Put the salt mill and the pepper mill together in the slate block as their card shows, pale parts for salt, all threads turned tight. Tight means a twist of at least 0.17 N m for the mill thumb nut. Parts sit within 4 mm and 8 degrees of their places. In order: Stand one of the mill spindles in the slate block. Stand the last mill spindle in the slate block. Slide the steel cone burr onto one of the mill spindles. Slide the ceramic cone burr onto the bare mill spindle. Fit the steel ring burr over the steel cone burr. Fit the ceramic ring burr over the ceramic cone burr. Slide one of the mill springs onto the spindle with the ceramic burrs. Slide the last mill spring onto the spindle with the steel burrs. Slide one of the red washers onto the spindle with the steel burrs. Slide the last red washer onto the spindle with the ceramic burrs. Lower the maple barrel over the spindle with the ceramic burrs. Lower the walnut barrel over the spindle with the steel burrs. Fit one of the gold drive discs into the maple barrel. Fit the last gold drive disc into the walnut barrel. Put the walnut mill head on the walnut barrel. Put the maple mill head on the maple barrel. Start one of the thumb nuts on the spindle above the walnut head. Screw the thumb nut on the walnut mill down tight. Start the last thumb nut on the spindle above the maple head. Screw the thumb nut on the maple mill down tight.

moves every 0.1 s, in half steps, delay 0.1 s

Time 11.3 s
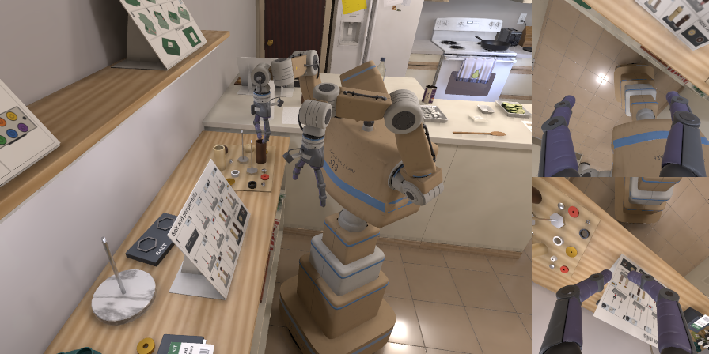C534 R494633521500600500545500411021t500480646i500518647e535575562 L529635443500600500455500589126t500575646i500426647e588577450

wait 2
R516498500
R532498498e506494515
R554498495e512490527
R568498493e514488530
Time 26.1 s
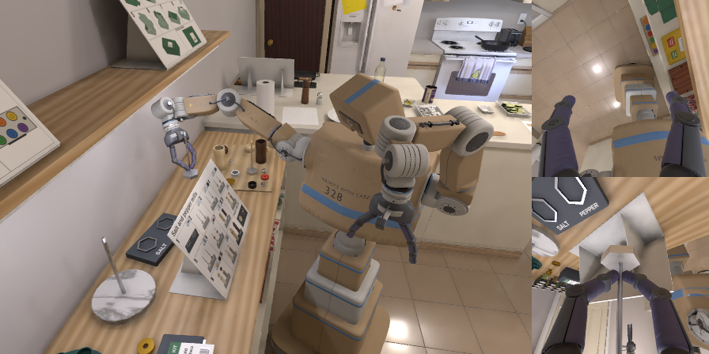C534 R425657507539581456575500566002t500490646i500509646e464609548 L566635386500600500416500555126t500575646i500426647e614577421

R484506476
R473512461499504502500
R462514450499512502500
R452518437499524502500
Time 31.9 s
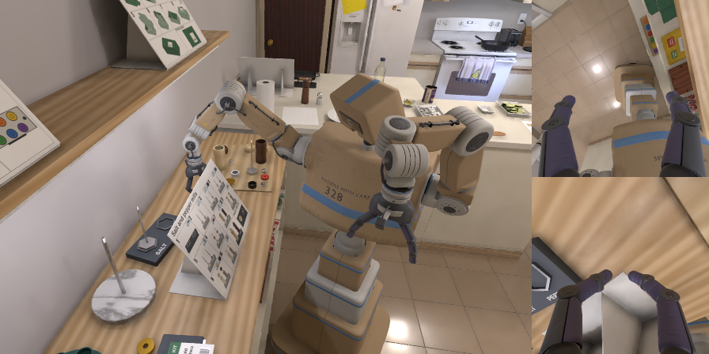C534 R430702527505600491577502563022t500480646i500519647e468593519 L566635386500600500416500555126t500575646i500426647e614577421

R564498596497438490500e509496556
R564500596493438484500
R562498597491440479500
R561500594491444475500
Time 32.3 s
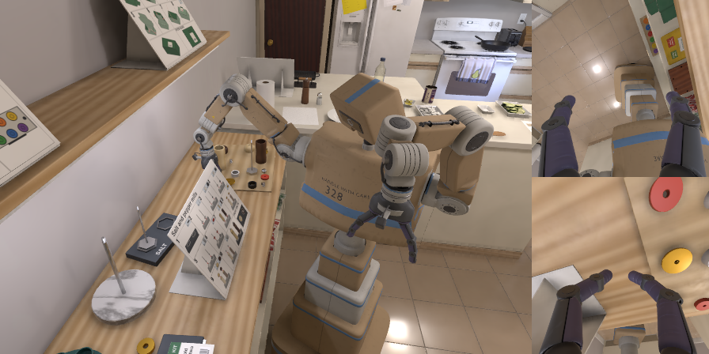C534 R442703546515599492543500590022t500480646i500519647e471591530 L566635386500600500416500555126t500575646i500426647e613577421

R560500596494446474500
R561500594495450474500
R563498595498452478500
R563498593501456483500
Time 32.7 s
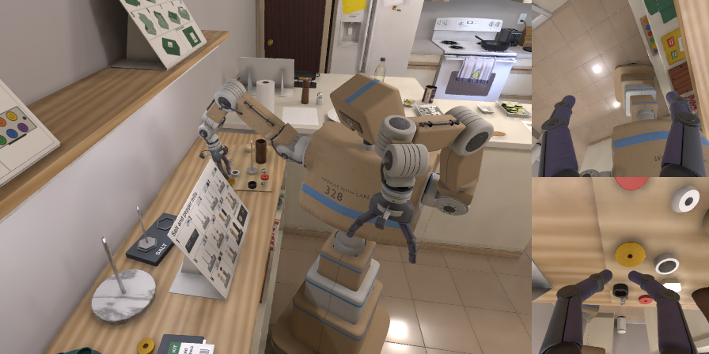C534 R455703566535594497508501600022t500480646i500519647e466597534 L566635386500600500416500555126t500575646i500426647e613577421

R560498590502462490500
R558498585502470496500
R549498570501480498500
R539498553
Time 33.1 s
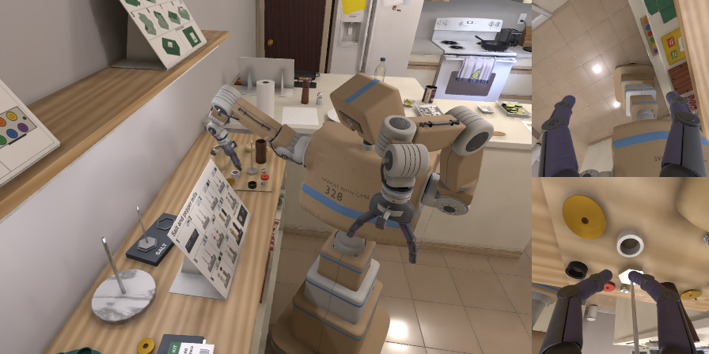C534 R467703584540591506483500599022t500480646i500519647e463603535 L566635386500600500416500555126t500575646i500426647e614577421

R521498528502496501500
R509498510
hold
R503498499500500500500
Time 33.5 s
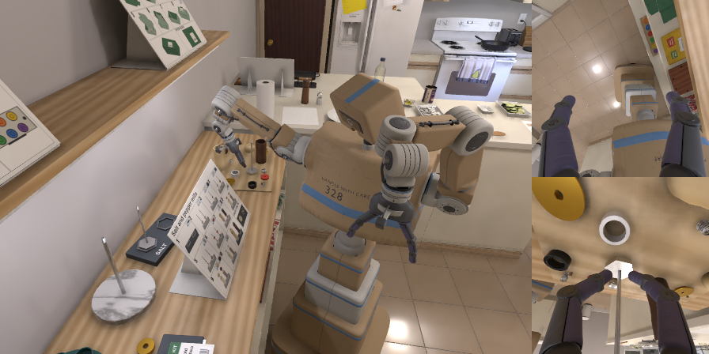C534 R470703589540591508480500598022t500480646i500519647e462604537 L566635386500600500416500555126t500575646i500426647e613577421

R504498502
R516502504
R528510505
R539516505
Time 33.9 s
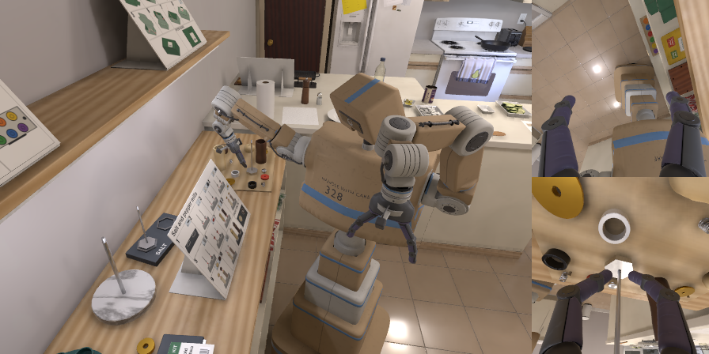C534 R472704589540591508480500598022t500480646i500519647e462604538 L566635386500600500416500555126t500575646i500426647e613577421

R540518508
R534514507
R526510504
R514504502
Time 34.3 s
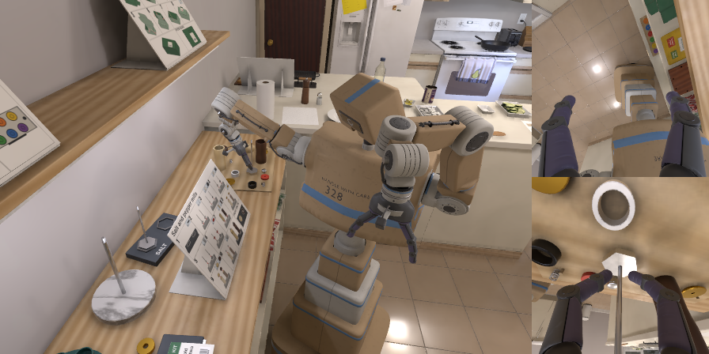C534 R478708591540591508480500598022t500480646i500519647e462606539 L566635386500600500416500555126t500575646i500426647e613577421

hold
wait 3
R501498503
R501500503
hold
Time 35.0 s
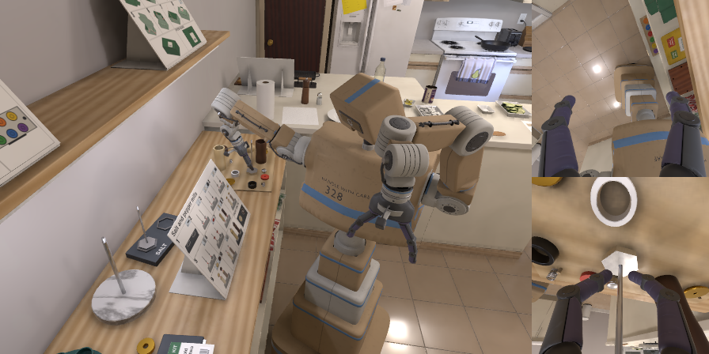C534 R479708591540591508480500598022t500480646i500519647e462607540 L566635386500600500416500555126t500575646i500426647e613577421

R502498501
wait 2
R504496500
hold
R504496500
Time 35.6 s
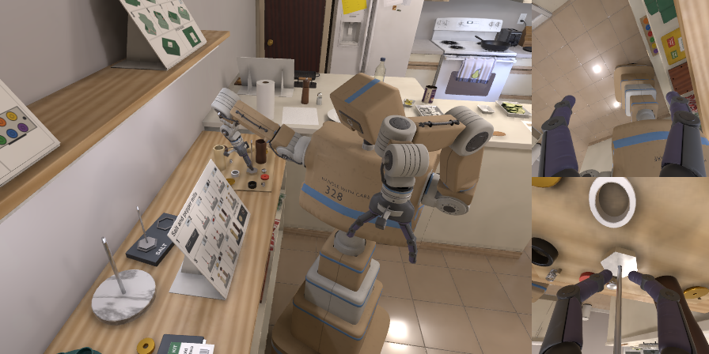C534 R479709591540591508480500598022t500480646i500519647e461607540 L566635386500600500416500555126t500575646i500426647e613577421

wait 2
Rt500505500i500495500
R504496502
Rt500505500i500495500
Rt500505500i500495500
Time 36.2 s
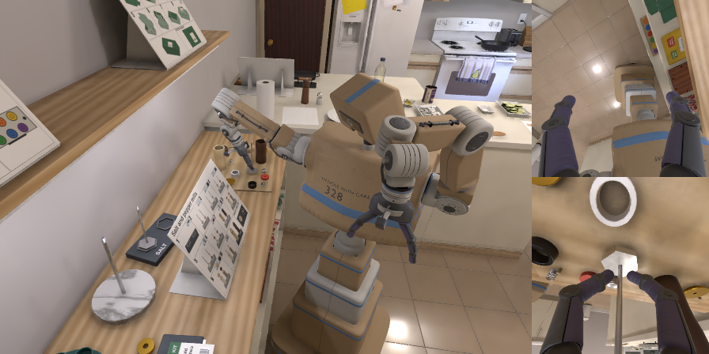C534 R480708591540591508480500598015t500484646i500516647e462607540 L566635386500600500416500555126t500575646i500426647e613577421

Rt500505500i500495500
Rt500505500i500495500
Rt500501500i500495500
Ri500497500
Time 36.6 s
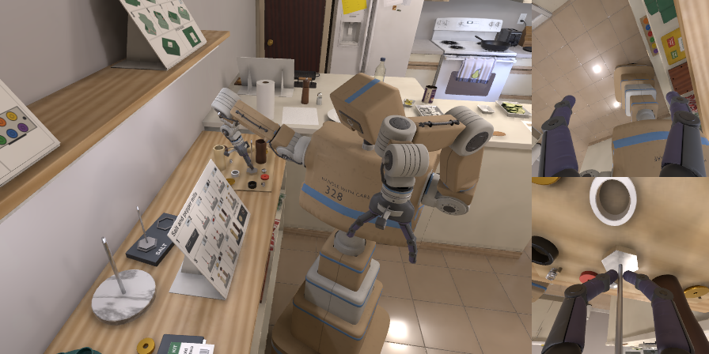C534 R480708591540591508480500598006t500489646i500511647e462607540 L566635386500600500416500555126t500575646i500426647e613577421

Rt500504498i500495498
Rt500508496i500491495
Rt500511496i500488494
Rt500509496
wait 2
R504484502
R502466501
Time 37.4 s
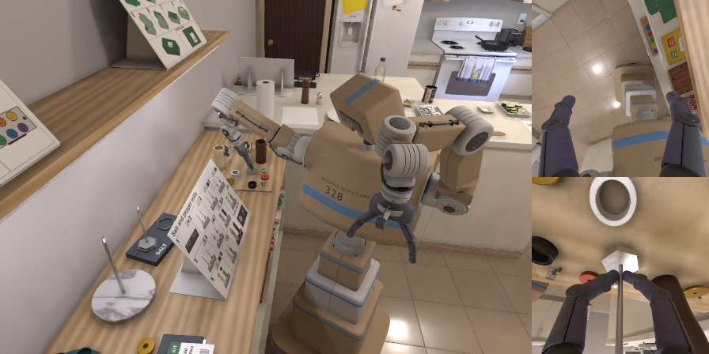C534 R480708591540591508480500598002t500491646i500509646e462607540 L566635386500600500416500555126t500575646i500426647e613577421

R498446495500504500500
R491436485500510500500
R471446460500520500500
R447464435498528499500
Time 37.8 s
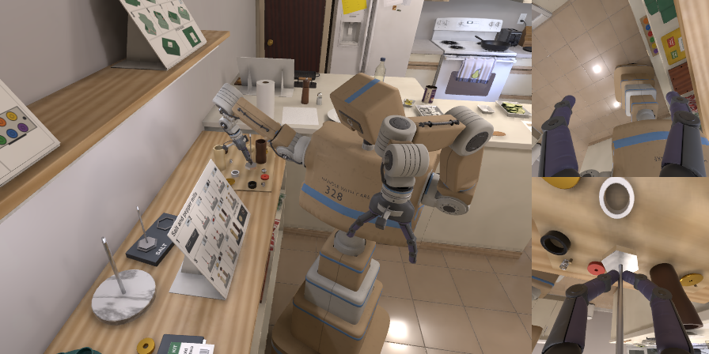C534 R478698589540591506485500599002t500491646i500509646e464602536 L566635386500600500416500555126t500575646i500426647e613577421

R434484419498536499500
R431494415500540500500
R432496414500544500500
R432496414500548500500
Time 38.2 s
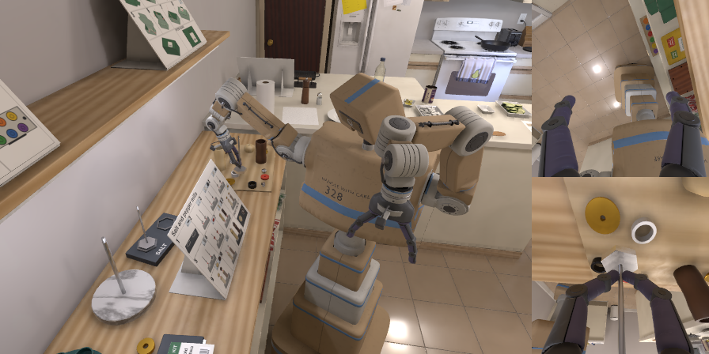C534 R464695572541591496510499599002t500491646i500509646e467596534 L566635386500600500416500555126t500575646i500426647e613577421

R432496414497552501500
R433498416497552501500
R433496416499554502500
R434496414500556500500
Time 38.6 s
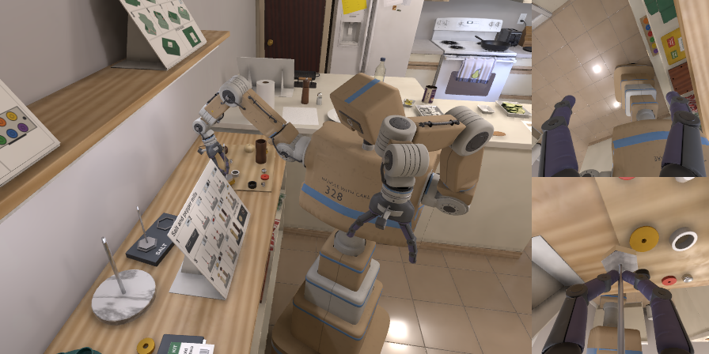C534 R450695554537591482544500590002t500491646i500509646e470595539 L566635386500600500416500555126t500575646i500426647e614577421

R433496412500558500500
R434496414499556502500
R434496414499556502500
R434496414499556502500
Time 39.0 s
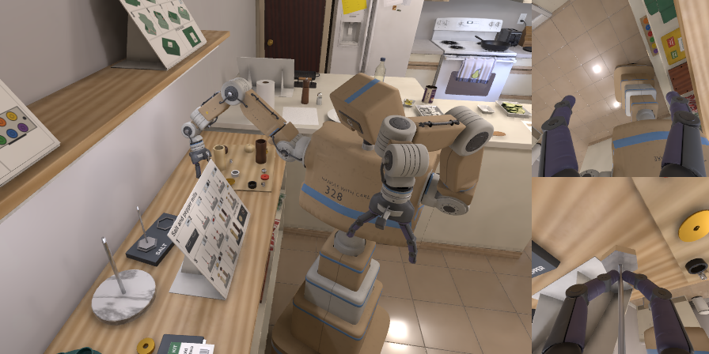C534 R435695536527591470575499566002t500491646i500509646e471597545 L566635386500600500416500555126t500575646i500426647e614577421

R434498412499556502500
R434496412499552502500
R434496412499548502500
R433496412499548502500
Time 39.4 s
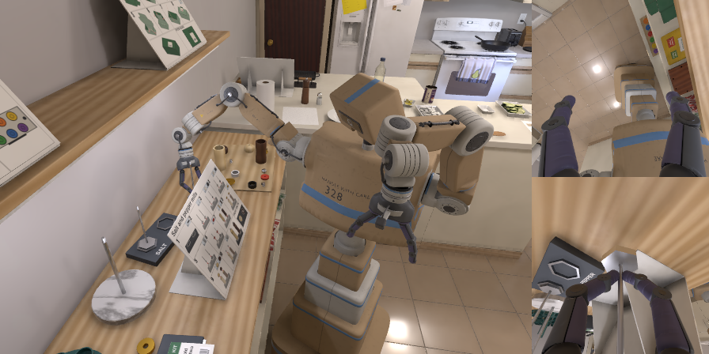C534 R421695518514591462594499534002t500491646i500509646e468601547 L566635386500600500416500555126t500575646i500426647e614577421

R434498412499544502500
R435496415499540502500
R440498421499532502500
R448500431499524502500
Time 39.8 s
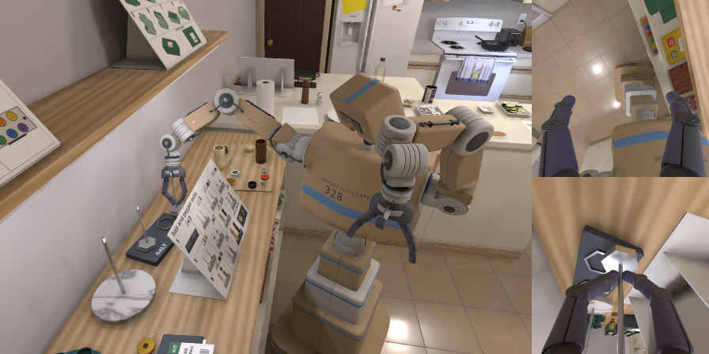C534 R406695500503591459600499504002t500491646i500509646e462606541 L566635386500600500416500555126t500575646i500426647e614577421

R462506450501516503500
R478510469
R491508485499502502500t500508497i500487494
hold
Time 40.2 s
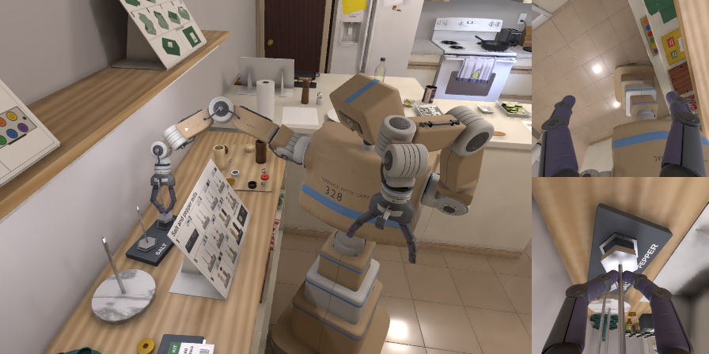C534 R399697490499592460600499495002t500491646i500509646e458611533 L566635386500600500416500555126t500575646i500426647e614577421

hold
hold
hold
hold
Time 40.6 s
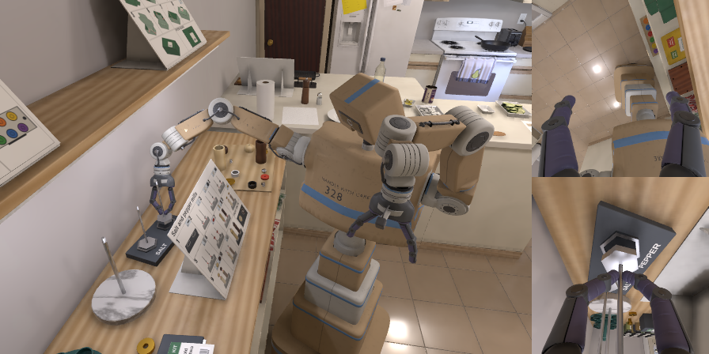C534 R398698490498591459600500495002t500491646i500509646e457612533 L566635386500600500416500555126t500575646i500426647e614577421

hold
R506494502
hold
hold
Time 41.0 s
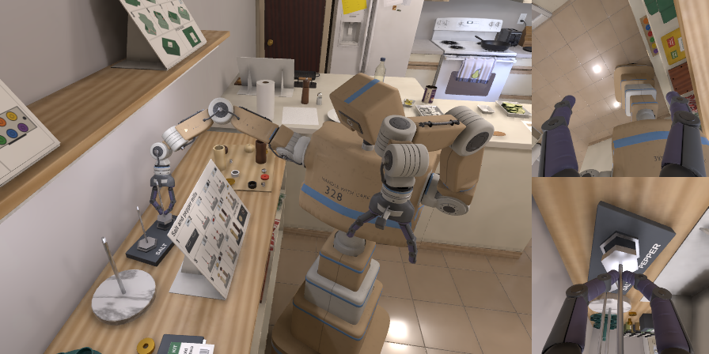C534 R399698490498591459600500495002t500491646i500509646e457612533 L566635386500600500416500555126t500575646i500426647e614577421

hold
R504502502500502500500
R504510502500504500500
R504516502500504500500
